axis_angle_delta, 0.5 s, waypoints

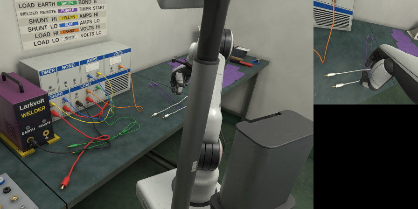R 602 -233 94, -12 19 -97, 96 -24 -16, 9, tips 25 45 155, 25 88 157, 9 62 105, -14 57 94, -30 55 85. Base. Camera -440 486 717, 75 -44 -49, -47 -88 8

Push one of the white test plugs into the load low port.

position: -2.0 9.4 -4.9; rotation: 0.28 -0.27 0.92 33.0; gripper: 0.9; thumb: -0.1 -0.1 0.0; index: 0.0 0.0 -0.1; middle: 0.0 0.0 0.0; ring: 0.0 0.0 0.0; little: 0.1 0.0 0.0
base: 0.0 0.0 0.0
